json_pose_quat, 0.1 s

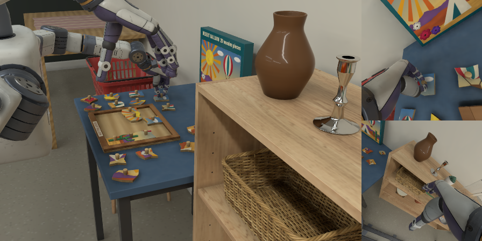R 278 -333 419, 0 0 -100, 100 0 0, 96, tips 15 -12 123, 21 106 124, 4 106 125, -13 107 122, -28 104 102. L 621 536 26, 0 0 -100, -97 -26 0, 1, tips 15 -35 124, 16 -59 125, 6 -43 74, -10 -40 66, -21 -39 59. Camera 108 -967 624, 34 84 -42, 93 -37 0
{"right": {"position": [0.278, -0.333, 0.419], "rotation": [0.001, -0.707, -0.708, 0.000], "gripper": 0.096, "thumb": [0.015, -0.012, 0.123], "index": [0.021, 0.106, 0.124], "middle": [0.004, 0.106, 0.125], "ring": [-0.013, 0.107, 0.122], "little": [-0.028, 0.104, 0.102]}, "left": {"position": [0.621, 0.536, 0.026], "rotation": [0.001, 0.793, -0.609, -0.002], "gripper": 0.001, "thumb": [0.015, -0.035, 0.124], "index": [0.016, -0.059, 0.125], "middle": [0.006, -0.043, 0.074], "ring": [-0.010, -0.040, 0.066], "little": [-0.021, -0.039, 0.059]}}

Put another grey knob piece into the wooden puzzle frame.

{"right": {"position": [0.278, -0.332, 0.419]}, "left": {"position": [0.620, 0.535, 0.035], "gripper": 0.000, "thumb": [0.016, -0.044, 0.122], "index": [0.017, -0.051, 0.123], "middle": [0.006, -0.043, 0.071], "ring": [-0.010, -0.040, 0.063], "little": [-0.021, -0.039, 0.057]}}
